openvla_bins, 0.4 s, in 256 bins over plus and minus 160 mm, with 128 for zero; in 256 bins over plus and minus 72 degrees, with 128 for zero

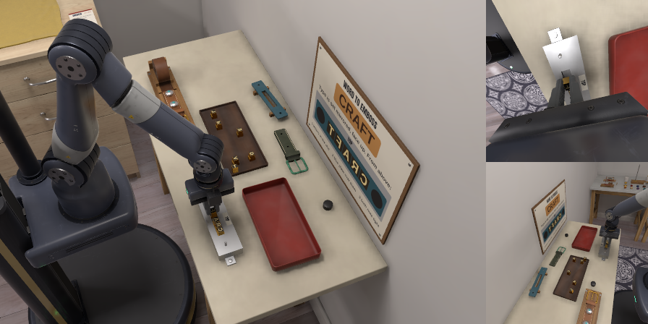R -80 120 1259, 1 62 78, 94 -28 21, 13. Base. Camera 1117, 0 -62 -78

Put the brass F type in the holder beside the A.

128 128 129 128 128 128 16 128 128 128
